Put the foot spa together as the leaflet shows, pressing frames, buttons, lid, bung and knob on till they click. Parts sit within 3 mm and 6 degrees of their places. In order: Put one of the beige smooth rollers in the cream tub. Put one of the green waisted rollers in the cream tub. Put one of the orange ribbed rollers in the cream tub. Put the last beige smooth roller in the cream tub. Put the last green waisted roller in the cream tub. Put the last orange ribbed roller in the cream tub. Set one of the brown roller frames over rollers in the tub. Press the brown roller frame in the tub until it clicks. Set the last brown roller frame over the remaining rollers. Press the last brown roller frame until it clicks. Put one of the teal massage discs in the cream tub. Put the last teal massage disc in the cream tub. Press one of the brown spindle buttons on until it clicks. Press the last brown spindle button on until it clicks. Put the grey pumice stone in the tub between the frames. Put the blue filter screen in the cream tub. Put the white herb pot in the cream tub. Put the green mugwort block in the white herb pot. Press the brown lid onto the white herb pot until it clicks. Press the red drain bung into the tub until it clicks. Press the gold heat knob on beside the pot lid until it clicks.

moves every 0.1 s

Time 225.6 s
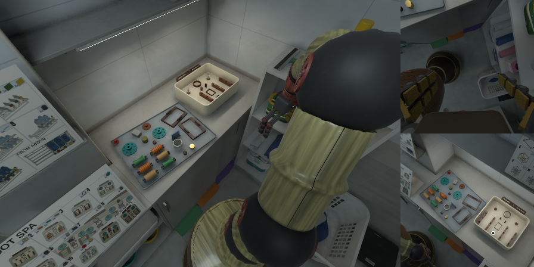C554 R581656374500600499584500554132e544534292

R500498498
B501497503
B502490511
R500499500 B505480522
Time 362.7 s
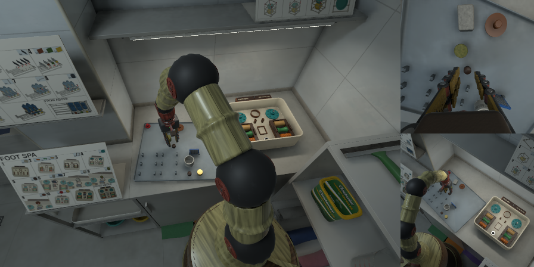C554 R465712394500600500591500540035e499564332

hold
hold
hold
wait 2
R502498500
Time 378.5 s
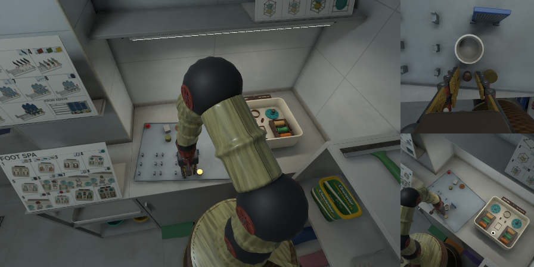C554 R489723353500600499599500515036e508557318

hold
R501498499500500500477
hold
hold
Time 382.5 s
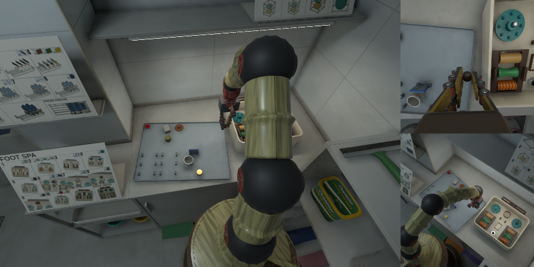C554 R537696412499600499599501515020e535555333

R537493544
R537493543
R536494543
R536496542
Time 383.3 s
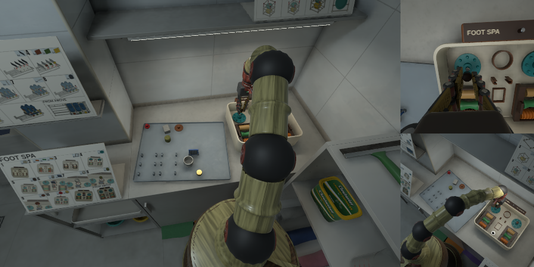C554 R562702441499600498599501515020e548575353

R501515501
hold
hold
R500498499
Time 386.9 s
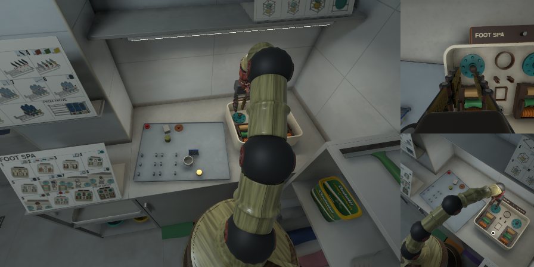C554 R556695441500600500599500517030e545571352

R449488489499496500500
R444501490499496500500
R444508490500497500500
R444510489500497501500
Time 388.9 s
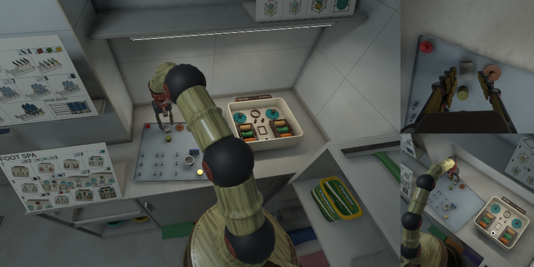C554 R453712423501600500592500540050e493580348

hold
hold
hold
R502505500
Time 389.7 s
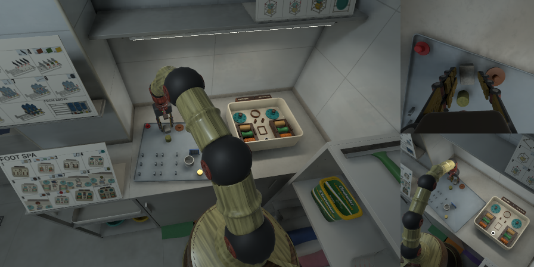C554 R453719423500600500592500539050e492584349

R502509499
R501504499
hold
hold
R501498500500501500477
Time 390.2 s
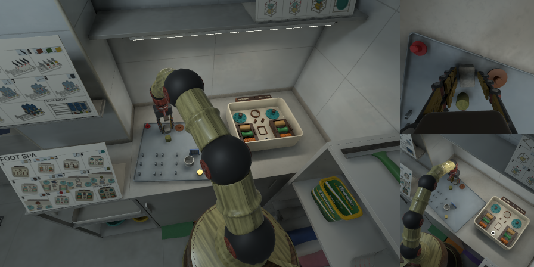C554 R453721423500600500592500539050e492585350

hold
hold
hold
hold
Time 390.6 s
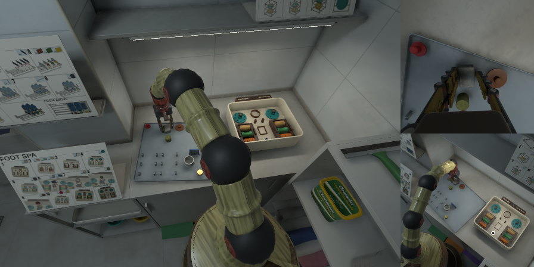C554 R453721424500600499592500539040e492585350

hold
hold
hold
hold
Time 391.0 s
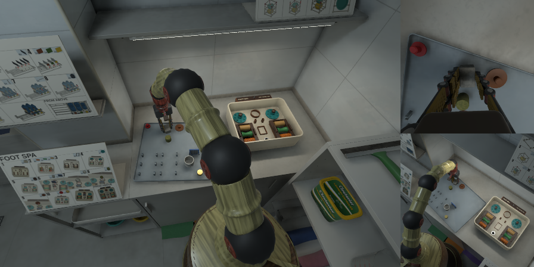C554 R453721424500600499592500539035e492585350

hold
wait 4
R501498498
hold
hold
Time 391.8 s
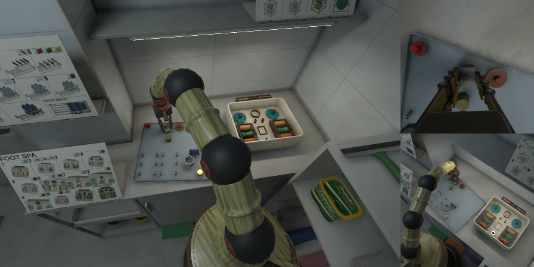C554 R453721423500600499592500539035e492585350

hold
R501488500
R502477500
R508462499
R517457497
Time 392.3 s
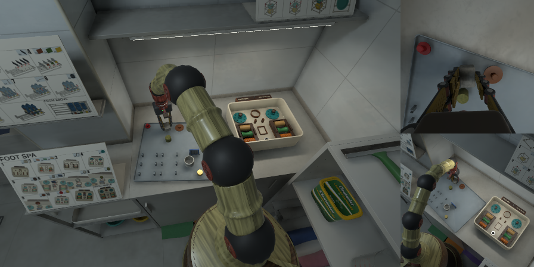C554 R453715423500600500592500539035e494580347

R530457499500501500500
R542467498499502500500
R551479498499503500500
R555488498500503500500
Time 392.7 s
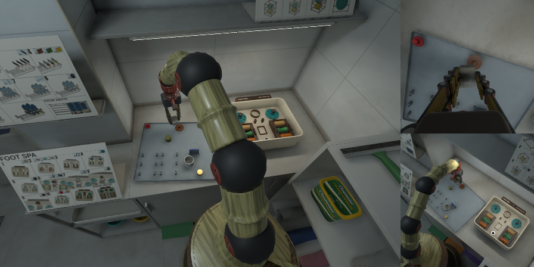C554 R469699423499600500593501536035e503569343

R557493498500503499500
R557494497500503499500
R557494497
R557494497500502499500
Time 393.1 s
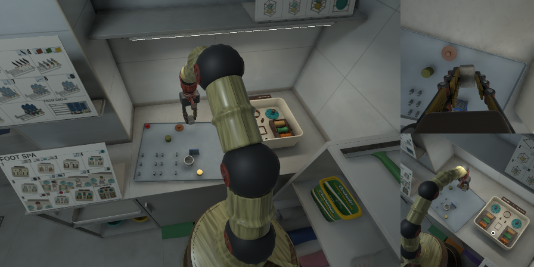C554 R492697422499600500594501533035e515563341

R556493497500503499500
R556493497500503499500
R556494497500503499500
R556494497500503499500
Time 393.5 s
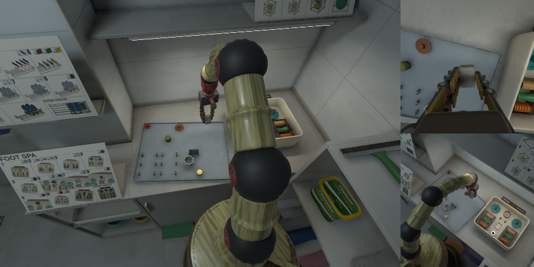C554 R515695422499600500596501529035e526560339

R556494497499503499500
R556493497499503499500
R555493497500503499500
R555493497500503499500
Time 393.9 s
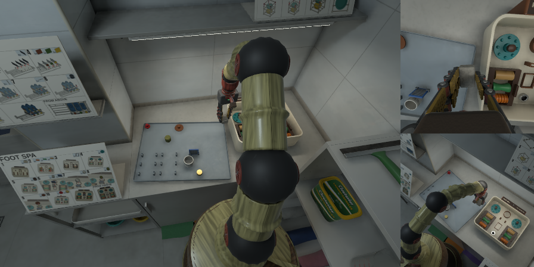C554 R537693421499600499597501525035e536559338

R556493496500503499500
R556494497500503499500
R556494497500503499500
R555493497
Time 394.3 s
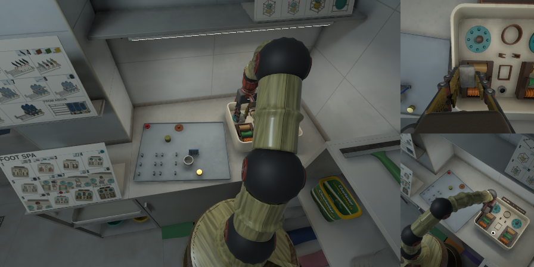C554 R560692420499600499598501521035e546559338

R555493497500502499500
R555495497500503499500
R553504497500503499500
R548516496500503499500
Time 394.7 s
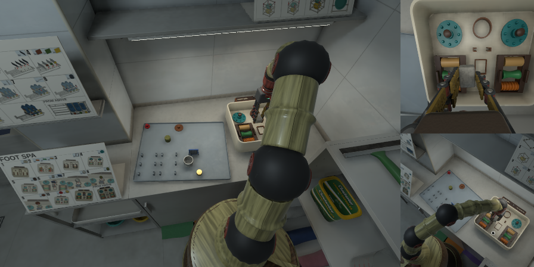C554 R583691419499600499598501517035e557561338

R534530498
R519539498501501499500
R507536499
R500525499
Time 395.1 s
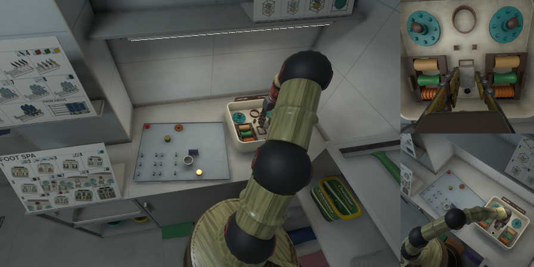C554 R593706419499600499599501515035e563569343

R498511499
hold
hold
hold
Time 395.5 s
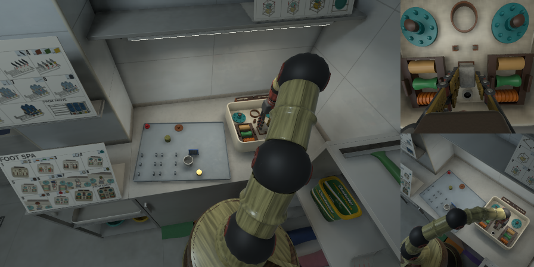C554 R593709419500600500599500516035e563571344

hold
hold
hold
R498498499
hold
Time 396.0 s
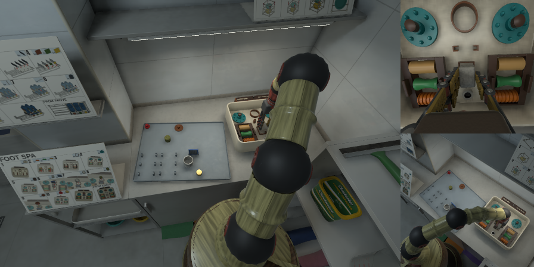C554 R592709419500600499599500515035e563571344

hold
hold
R500499498
R500501498
R500503498
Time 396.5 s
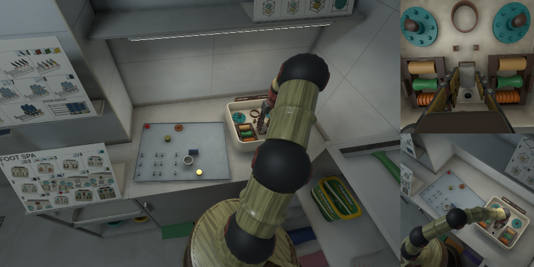C554 R592709419500600499599500516035e563571344

R499504498
R499504498
R499504498
R500503498
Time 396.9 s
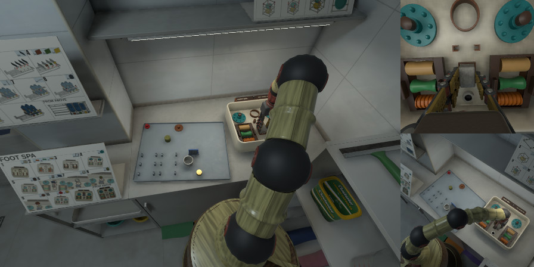C554 R592712418500600499599500516035e563572345

R500503499
R500504499
R500504499
hold
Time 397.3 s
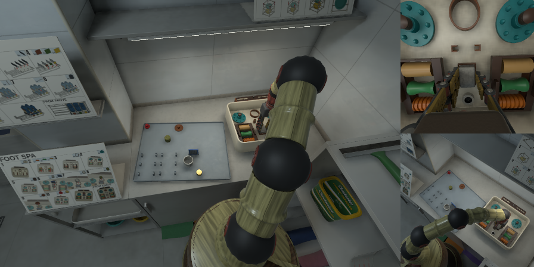C554 R592714418500600499599500516035e564574346

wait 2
R499498499500500500510
R499498499500500500509
hold
R500498498
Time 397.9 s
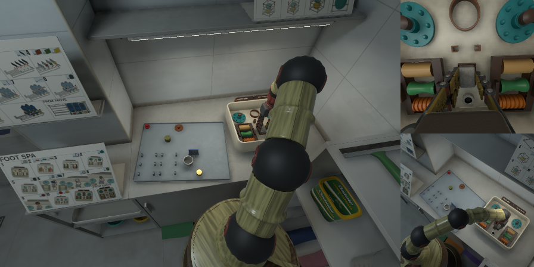C554 R592714419500600499599500515035e564574346

hold
hold
hold
hold
R500495499
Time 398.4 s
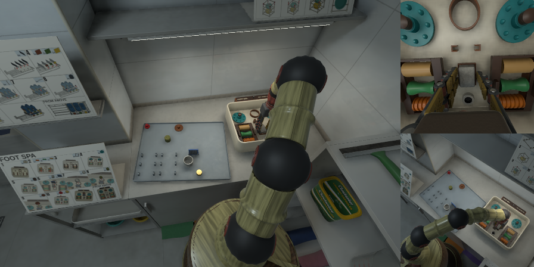C554 R592714418500600499599500515044e564574346

R499487499
R497475498500499500500
R491462495500497500500
R482456491500493500480
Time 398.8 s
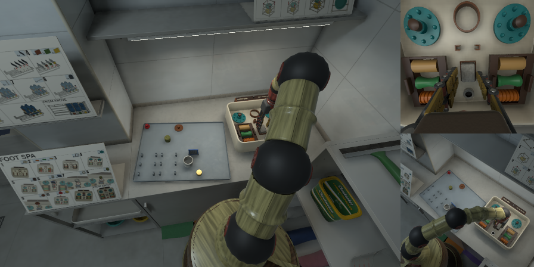C554 R591706418500600499598500517044e562568342

R469462487500487500500
R458475483499483500500
R453488482499481500500
R453496482499481501500
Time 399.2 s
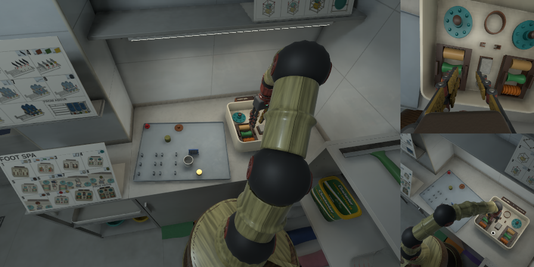C554 R576695413501600500592500538037e553558335

R453500482500480501500
R453500482500480501500
R453500481500480501500
R453499481500481501500
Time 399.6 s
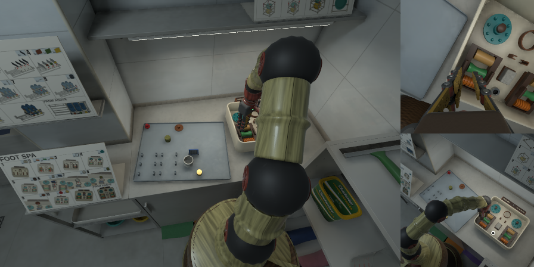C554 R557695406500600500578500563024e544554330

R453500481500481501500
R453500481500481501500
R453500481499480501500
R452499482500480500500
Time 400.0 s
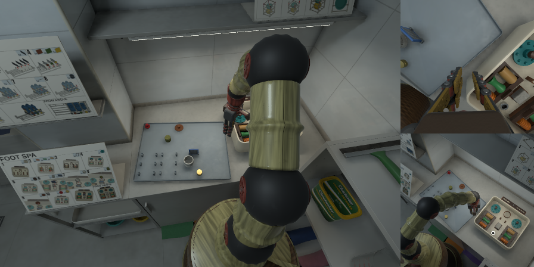C554 R540696399500600500561500579024e536551325

R452500482500480501500
R453500482500481501500
R454500481500481501500
R453500482500480501500
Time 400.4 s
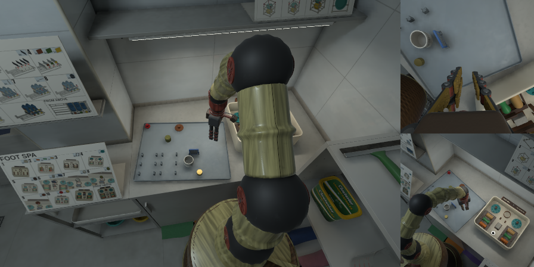C554 R519696392501600500533500594024e527549321

R452500482500480501500
R454504482499481501500
R457512483500482501500
R465520486500485501500
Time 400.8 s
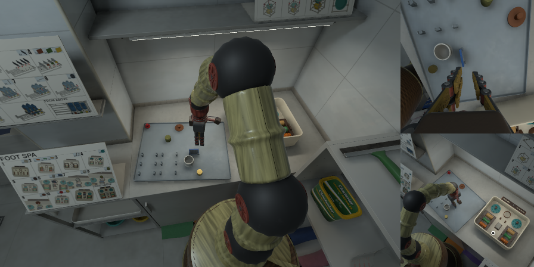C554 R500699385501600500506500600024e519549320

R478523491500491501500
R491519496
R499510499500499501500
hold
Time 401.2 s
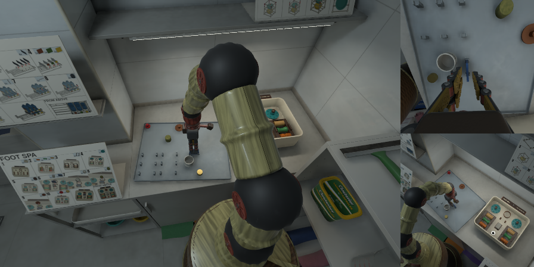C554 R494707382501600500498500600024e515553323

hold
hold
hold
hold
R501499500
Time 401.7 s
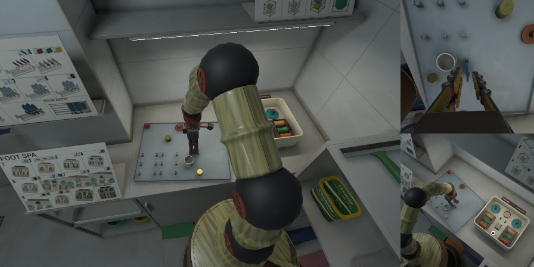C554 R494707382500600500498500600024e515553323

hold
hold
R501504499500500500490
R500510499500499500500
R500515499
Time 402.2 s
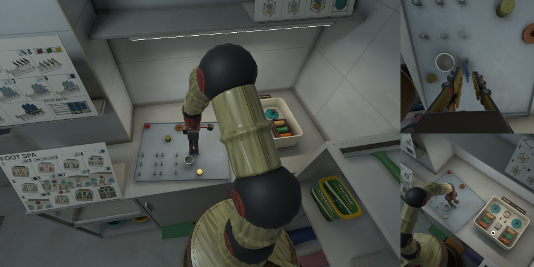C554 R494709383500600500497500600024e515555325

R500514499
R501512499
R501508499
R501505499
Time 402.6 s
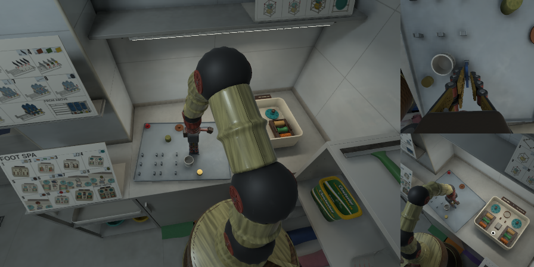C554 R494715382500600500497500600014e514558327

R500501499
hold
R500498499500500500486
hold
hold
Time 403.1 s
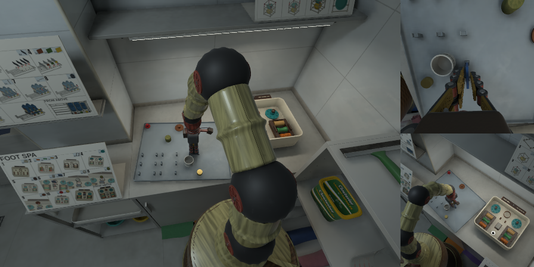C554 R494715382500600500497500600014e513558328

hold
hold
hold
hold
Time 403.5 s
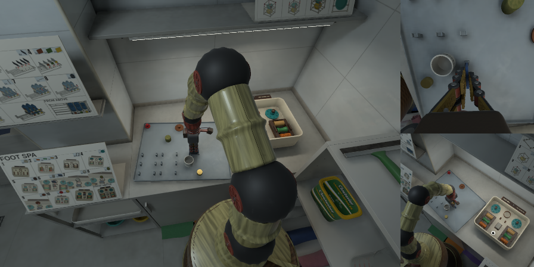C554 R494715382500600500497500600005e513558328

hold
hold
hold
R501488499
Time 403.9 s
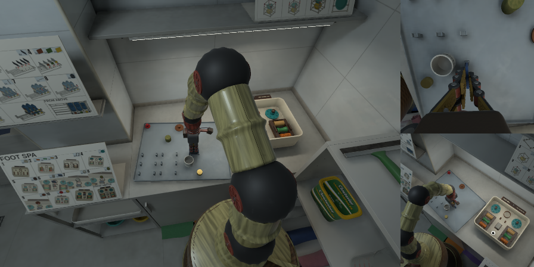C554 R494715382500600500497500600005e513558328

R502476499
R505461501
R511454504
R522454512500499500500
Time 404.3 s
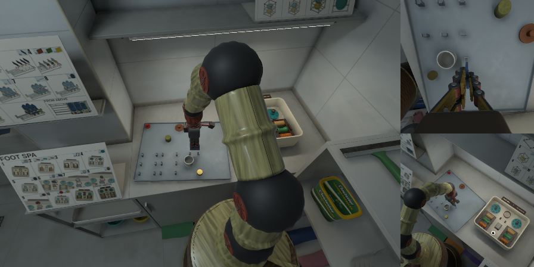C554 R495705383500600500497500600005e517551320

R534462518
R544474523499498500500
R550484527
R553491527499498499500
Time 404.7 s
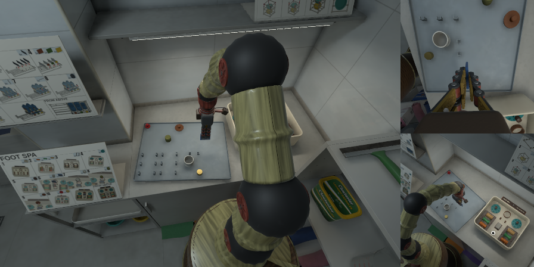C554 R509691391499600500494500600005e526547319

R553493527
R552493527501498499500
R552493526
R552493526501498499500
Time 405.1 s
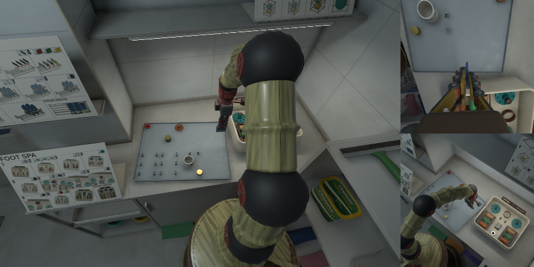C554 R530689402499600499492501600005e534549325

R552493526
R551493527500498498500
R551493526
R551493526501498499500
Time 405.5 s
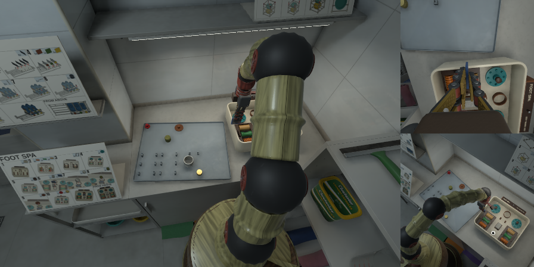C554 R553686415499600499490501599005e542553332

R551493526
R551492526501498499500
R551493526500498499500
R550498526500498499500
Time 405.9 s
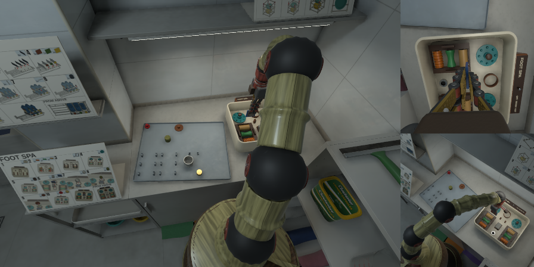C554 R571684424499600499487501599005e552559339

R547507524
R537522519501499499500
R525534512
R511535505
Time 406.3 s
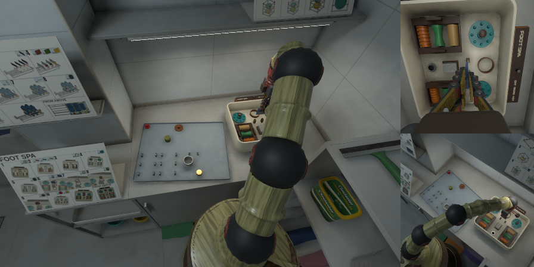C554 R589692434499600498485501599005e560570348

R503526500
R499512499
hold
hold
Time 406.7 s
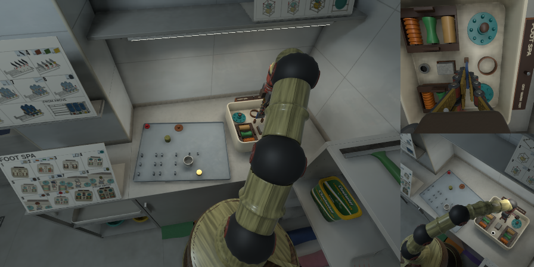C554 R590699435500600499485501599005e561574350

hold
hold
hold
R499498498
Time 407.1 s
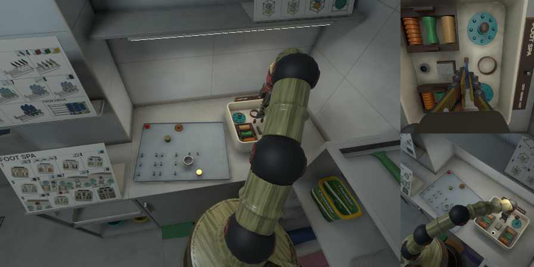C554 R590700435500600499485501599005e561574350

R499497497
hold
hold
hold
hold
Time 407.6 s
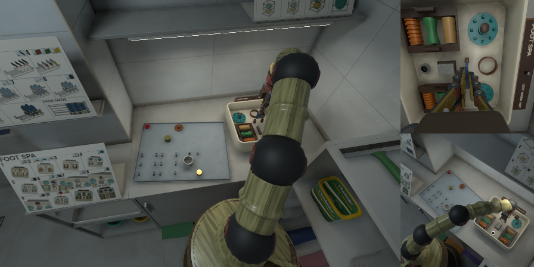C554 R590699434500600499485501599005e561574350

R499500499
R499502498
R499503498
R499504498
